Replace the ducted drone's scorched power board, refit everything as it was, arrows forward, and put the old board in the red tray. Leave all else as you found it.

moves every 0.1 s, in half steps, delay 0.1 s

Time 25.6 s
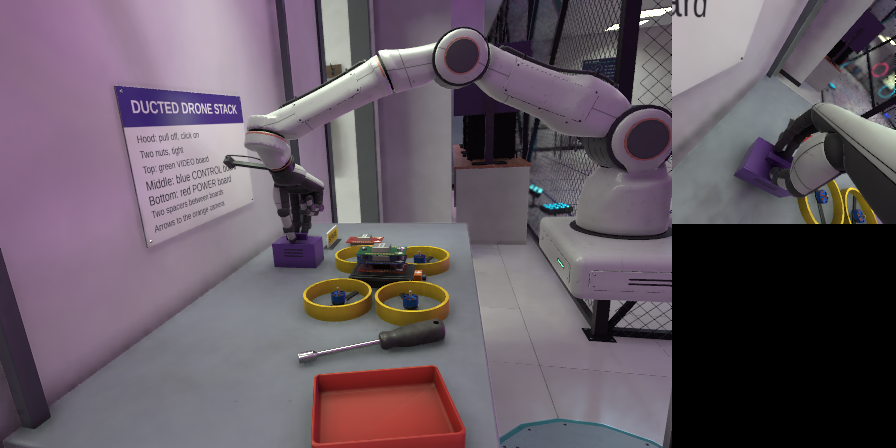C514 R471566499501600503533497594029t521540677i534591678m509591678r486558587l470555579e563474450

R502482500l500501504
R502464498500496500500t500497500i500504500m500505500
R504446493500488500500t500491500i500509500m500510500r500501502l501500502
R505444485500476500500r500501502l501499501
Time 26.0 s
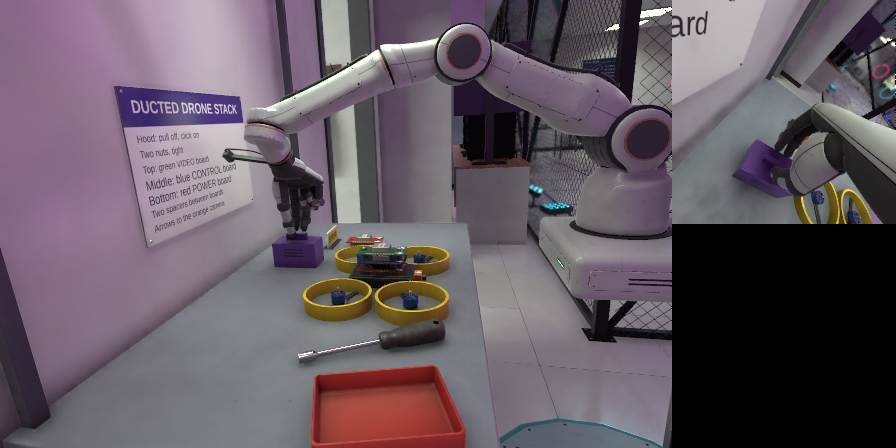C514 R471560499501600503529497596036t521538677i534595678m509595678r486556592l469556583e565470450

R505462477500460500500
R504486470500448500500
R505496466500444500500
R505496466500446502500r500500501
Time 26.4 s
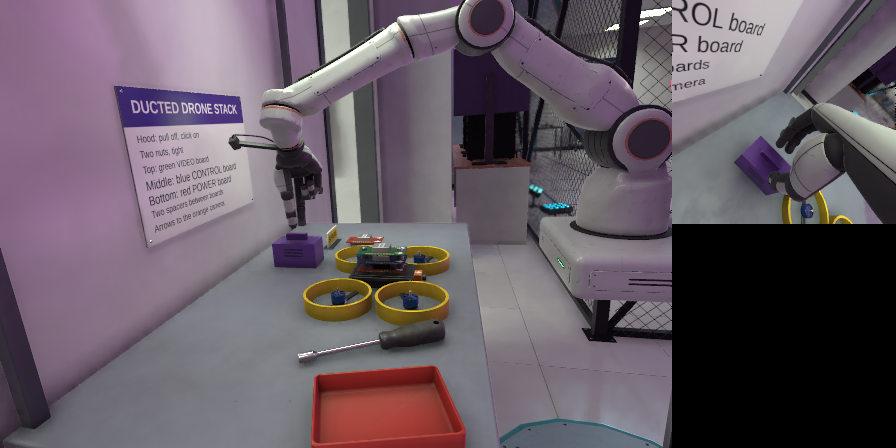C514 R471555493501600503494497600046t521533676i534600678m509601678r486557593l470555584e575457447

R505498468500444502500
R507498469500446502500
R507498467500444502500
R507496469500444502500
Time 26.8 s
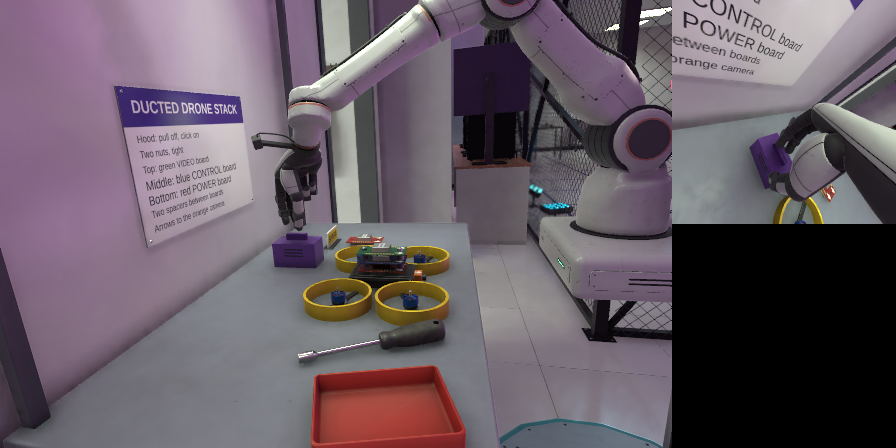C514 R472555485499600503453497588047t521532676i534600678m509601678r486557594l470555584e585447446

R507498469500446502500
R507498467498446502500
R507498465498446502500
R507496467498448502500
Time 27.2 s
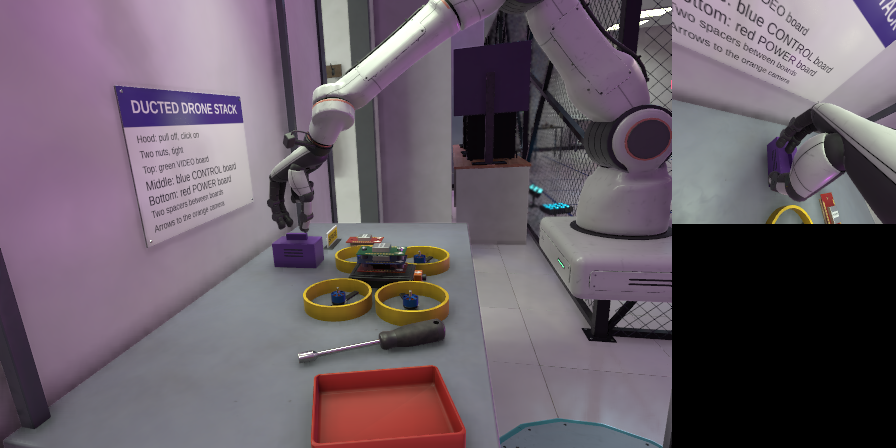C514 R473555477498600503421497562047t521532676i534600678m509601678r486557594l470555584e593442446

R506498471498454502500
R507498477498462502500
R506498479498466502500
R506498479498468502500
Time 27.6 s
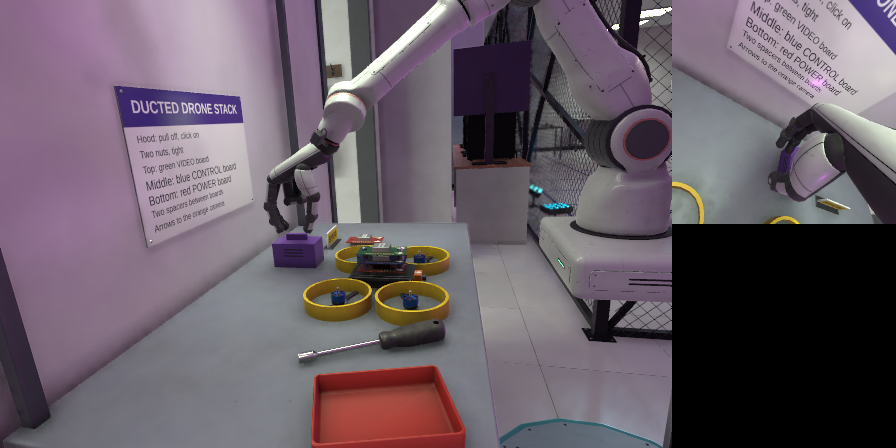C514 R474555471497600502406497534047t521532676i534600678m509601678r486557594l470555584e596440447

R506498481498470502500
R506498481498472502500
R506500481498472500500
R504498478498472500500
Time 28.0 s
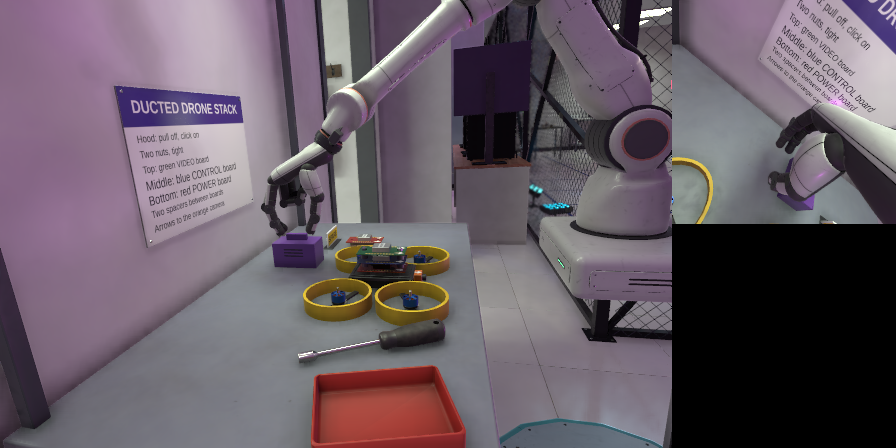C514 R475555467497600501401497513047t521532676i534600678m509601678r486557594l470555584e597439448

R505498477498470502500
R507498477498470502500
R508498473498466500500
R509498465498460500500
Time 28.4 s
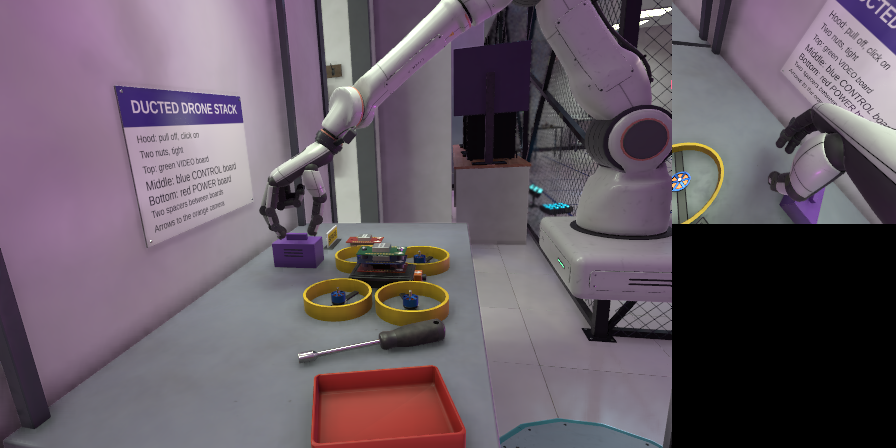C514 R476555462497600501400497493047t521532676i534600678m509601678r486557594l470555584e597439449

R512498460498452502500
R513498456498448502500
R516498452496446499500
R519500447496444499500
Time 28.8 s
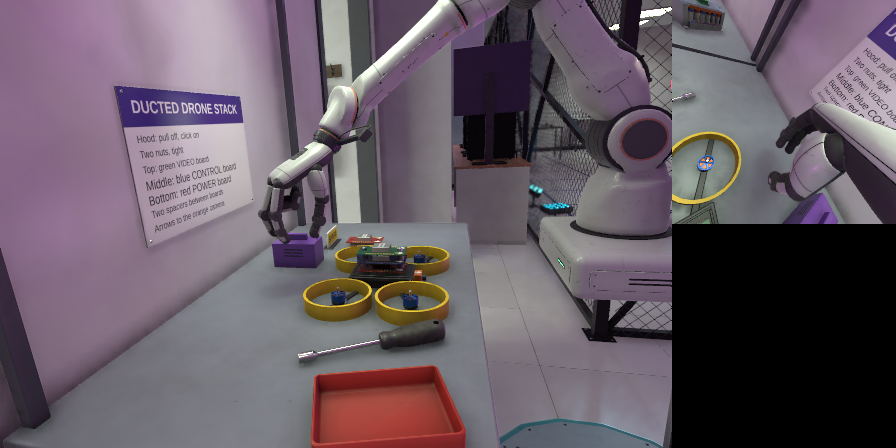C514 R479555452497600500412497453047t521532676i534600678m509601678r486557594l470555584e595441451

R520500445498444500500
R522500441498444500500
R526500436496444499500
R530500435496444499500
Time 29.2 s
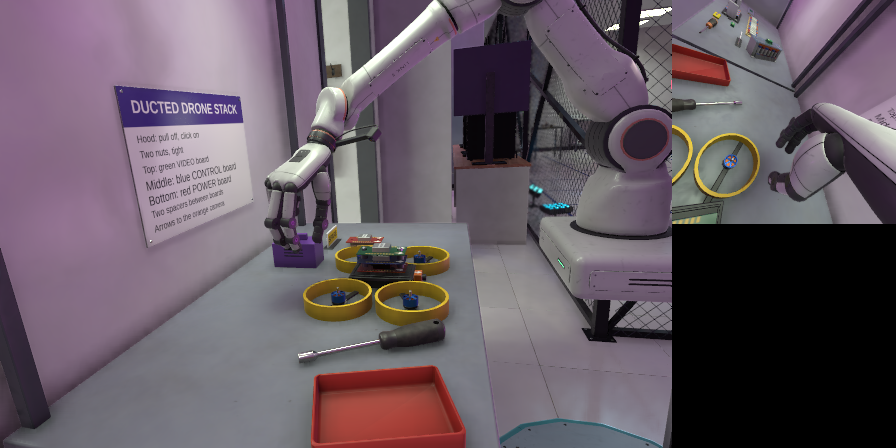C514 R484556439497600498439497421047t521532676i534600678m509601678r486557594l470555584e590443450

R535500430498444498500
R539498420498444498500
R545500413498446498500
R549502410498450498500
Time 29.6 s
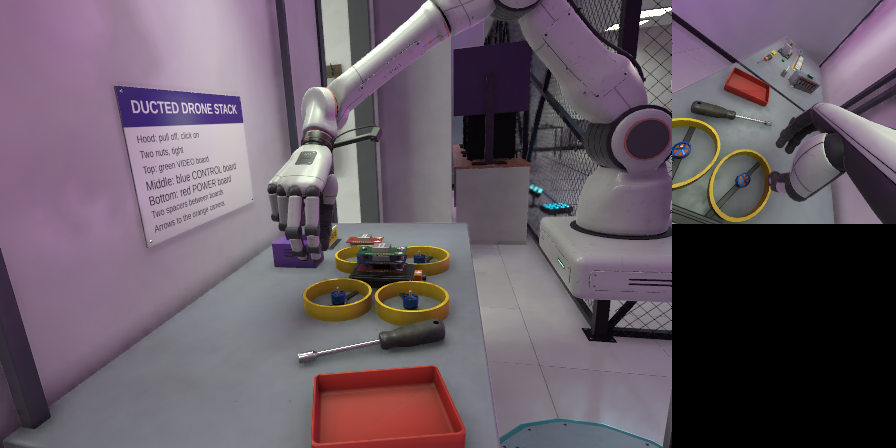C514 R492556422498600498476497403047t521532676i534600678m509601678r486557594l470555584e587446446

R554500407498456498500
R556498407498462498500
R557498412496468497500
R556500420496474497500
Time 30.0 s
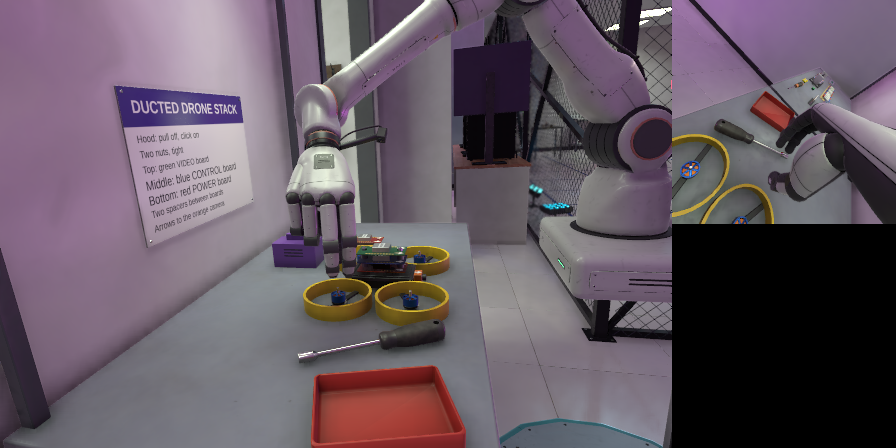C514 R503556402499600497505497400047t521532676i534600678m509601678r486557594l470555584e588445439

R549500431498480498500
R535498452498486498500
R520498472498492498500
R511498488
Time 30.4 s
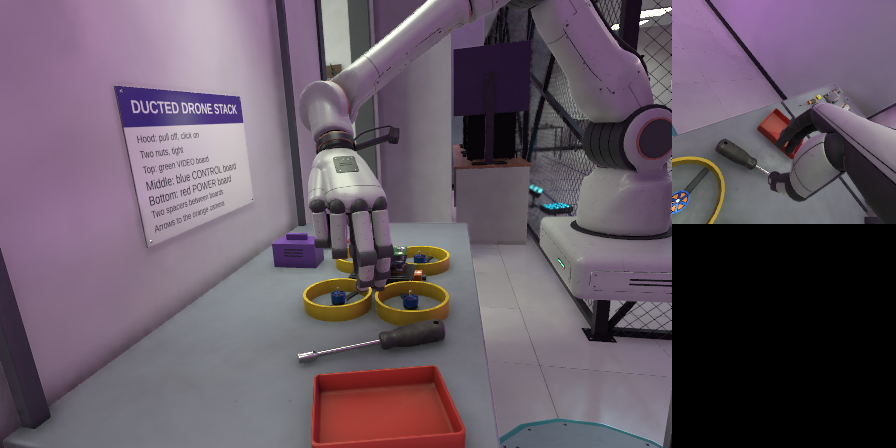C514 R510556391500600497517497401047t521532676i534600678m509601678r486557594l470555584e589444434

hold
hold
R502498502
R504500503
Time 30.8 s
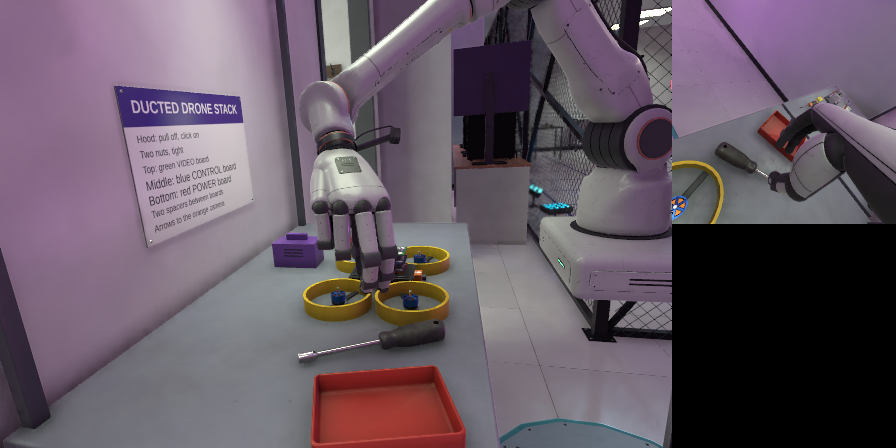C514 R511556391501600497517497401047t521532676i534600678m509601678r486557594l470555584e589444434

R512506502
R524518503
R540532504500502500500
R552544505500504500500
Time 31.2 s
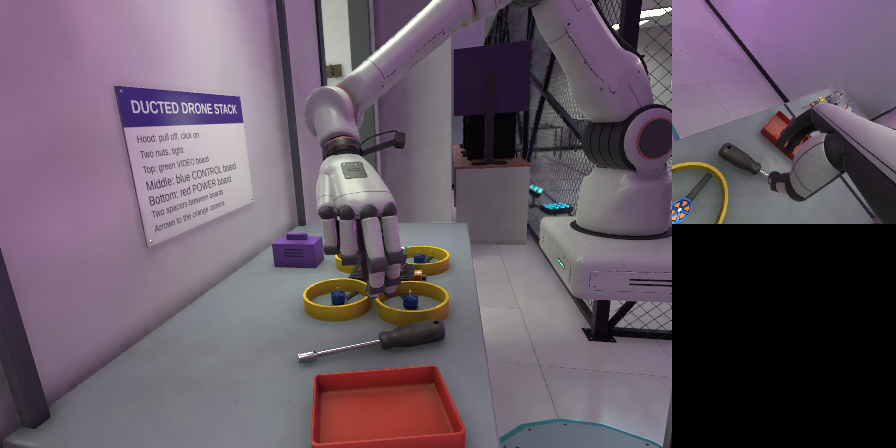C514 R515561391501600497516496401047t521532676i534600678m509601678r486557594l470555584e591443434

R558552504500504500500
R558552504500504500500
R550550506
R538546506500502500500
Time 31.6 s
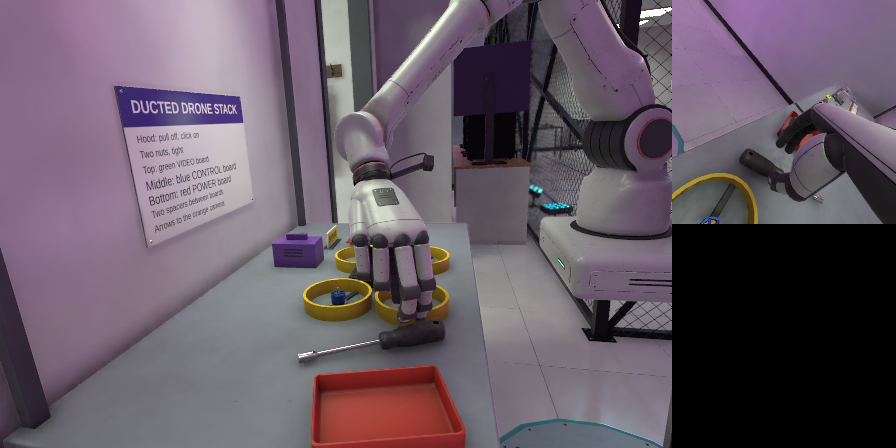C514 R527572392501600497514497401047t521532676i534600678m509601678r486557594l470555584e593441434

R522544503
R512540500
R506532499
R502522498
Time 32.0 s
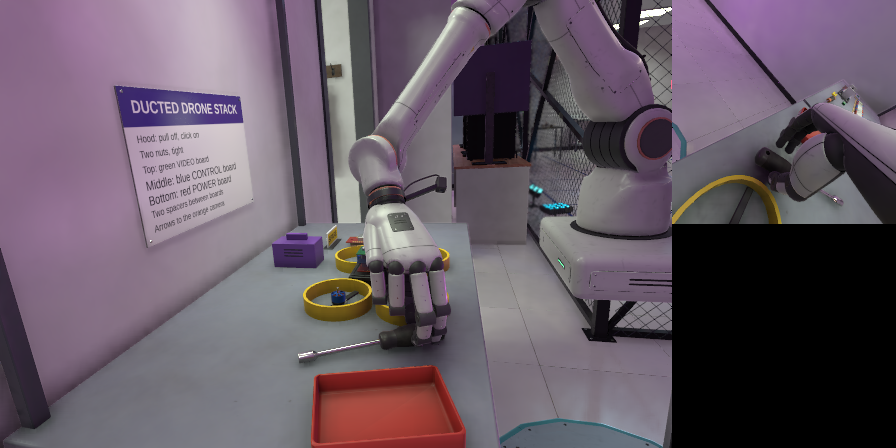C514 R530581391501600497513497401047t521532676i534600678m509601678r486557594l470555584e590443434

R502516498
R502510498
R502504498
hold
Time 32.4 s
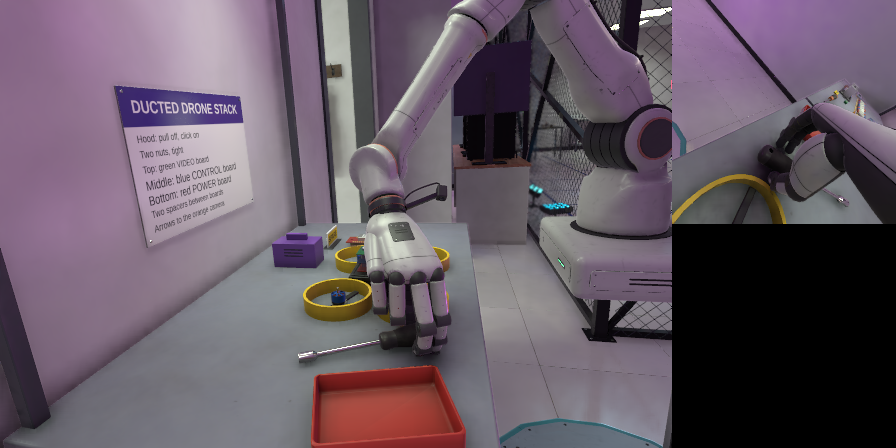C514 R530583391501600497513497401047t522532676i534600678m509601678r486557594l470555584e589444433

R502504500498500502500
hold
R504504501t499501500
Ri500499500
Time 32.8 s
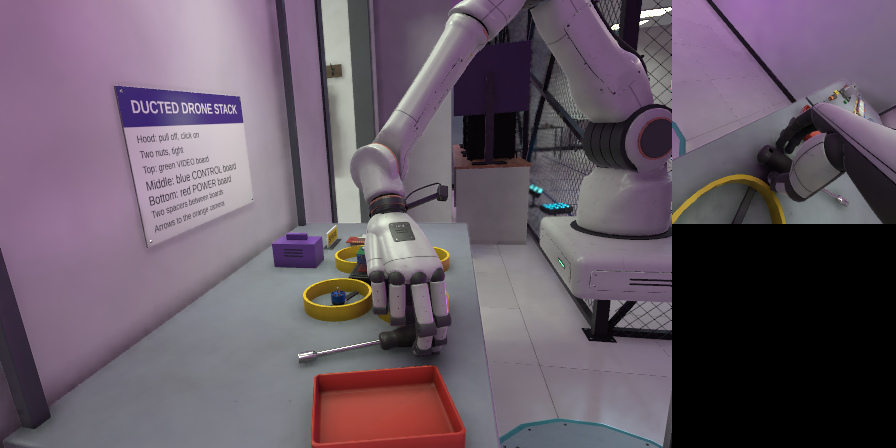C514 R530583391500600497513497401048t522532676i534600678m509601678r486557594l470555584e589444433

R504500501t500504499i499497499m500498499r499501499l500500499
R502498500t500508499i499495499m500496499r500500496l500500496
R502496500t500510499i499495499m500496499r500500496l501501496
Rt500508499r500500496l501501496
Rt500506499i500496500m500497500r500500496l501501496
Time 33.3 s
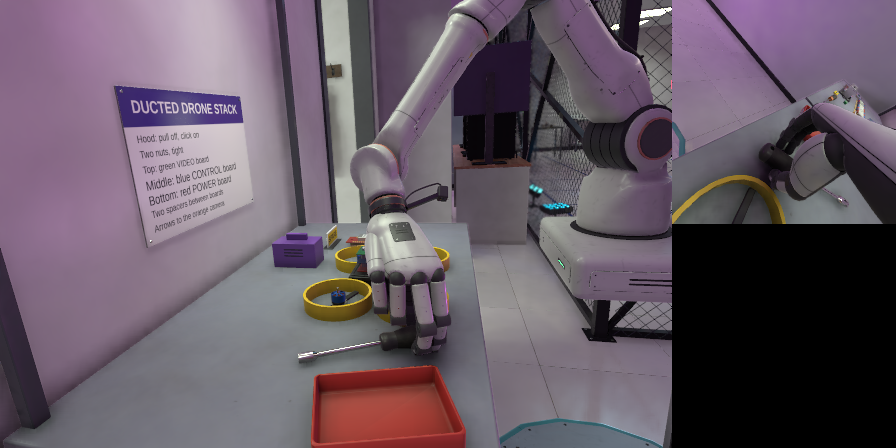C514 R530583391500600497513497401036t522539676i533595677m509597677r486557590l470556581e589444433

Rt500505499m500496500r500500496
Ri500496499r500501496l500501497
Rt500505499i500495499m500497499r500501496l500501497
Rt500506499r499501496l500501497
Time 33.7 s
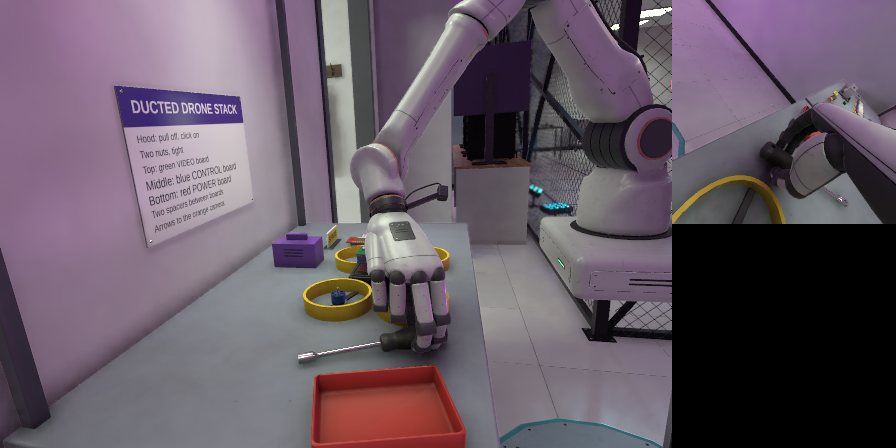C514 R530583391500600496513496401032t522540676i533593677m509594677r486557585l470557576e589444433

Rr499501496l500501497
Rt501507499m500498500
Rm500497500r500502498l500501498
Rt501508499
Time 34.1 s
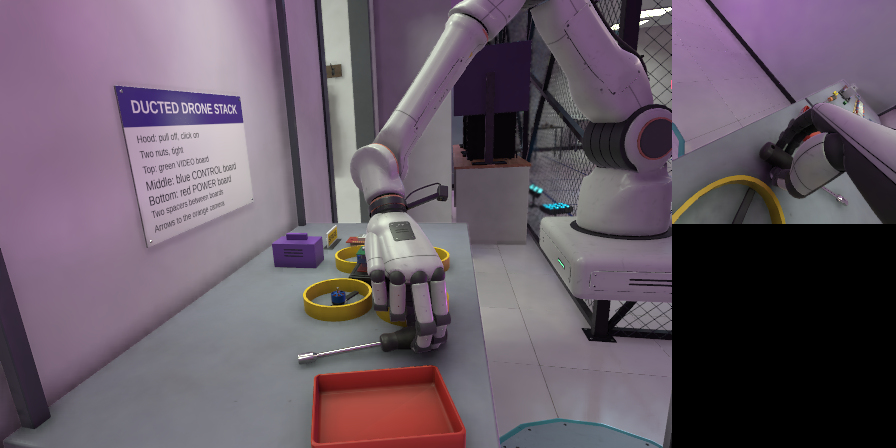C514 R530583391500600496513496401032t522540676i534593678m509594677r486558581l469559573e589444433

R502498502500498500500i499495499r500502499
R502498502500496500500
Rt500509498m500496499r499502499
R504498501500498500500
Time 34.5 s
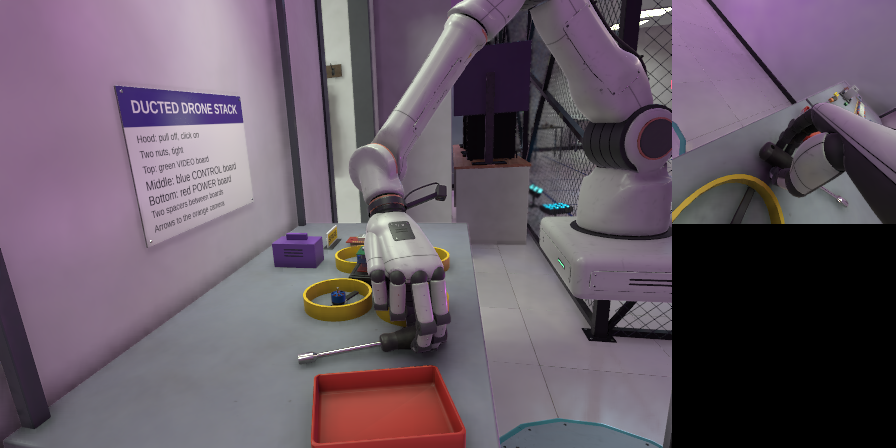C514 R530583391500600496515496401031t522540676i533592678m509593677r486560580l469559572e589444433

hold
hold
R502484502t501508498
R500466502t501506499m500498500
